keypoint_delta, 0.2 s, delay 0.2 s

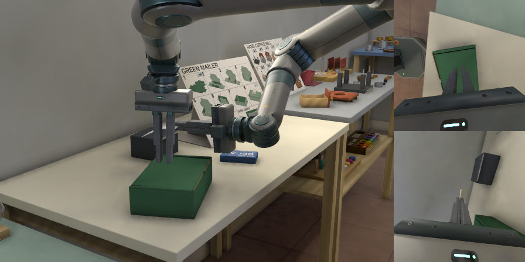R -57 352 1306, -88 6 47, 5 100 -2, 0. L -84 371 1084, -3 100 1, -98 -3 21, 14. Base. Camera 1278, 0 27 96, 100 2 0

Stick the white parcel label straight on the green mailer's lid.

R526506396489510475491510475 L500500500 B500500500
